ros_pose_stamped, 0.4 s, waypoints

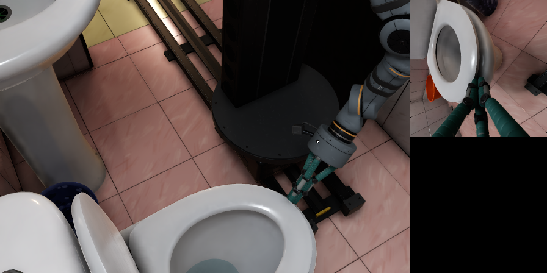R 368 -218 420, 18 -65 -74, -93 12 -34, 2. Camera 664 -619 1430, -48 25 -84, 48 88 -2
pose: {position: {x: 0.3676, y: -0.2178, z: 0.4199}, orientation: {x: 0.570, y: -0.736, z: 0.336, w: 0.139}}
gripper: {position: 0.0018}

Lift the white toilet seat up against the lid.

pose: {position: {x: 0.3706, y: -0.2297, z: 0.4431}, orientation: {x: 0.568, y: -0.734, z: 0.346, w: 0.141}}
gripper: {position: 0.0000}
